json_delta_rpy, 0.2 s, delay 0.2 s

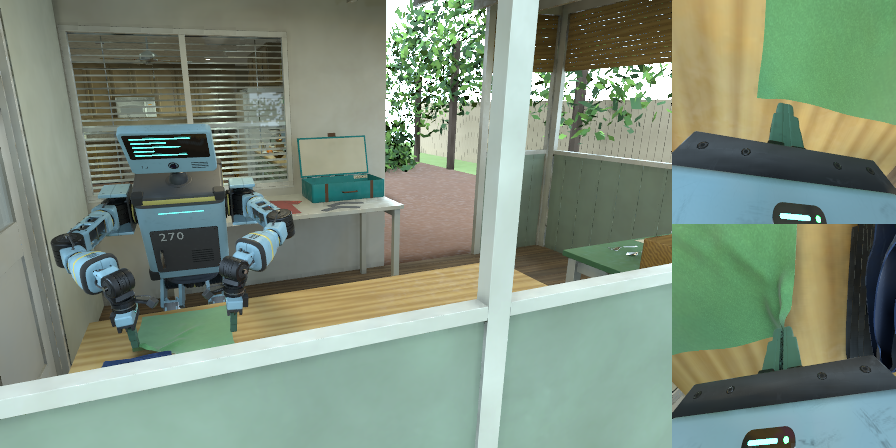R 610 -142 844, -6 9 -99, 100 2 -6, 2. L 604 156 846, -5 -8 -100, -100 -1 5, 0. Base. Camera 1955 144 1547, -93 25 -26, 27 96 -2

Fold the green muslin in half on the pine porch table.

{"right": {"position": {"x": 0.0, "y": -0.2, "z": 0.5}, "grip": 0.00}, "left": {"position": {"x": 1.7, "y": -2.5, "z": -1.8}, "rotation": {"roll": 0.3, "pitch": -0.5, "yaw": 0.0}, "grip": 0.13}}
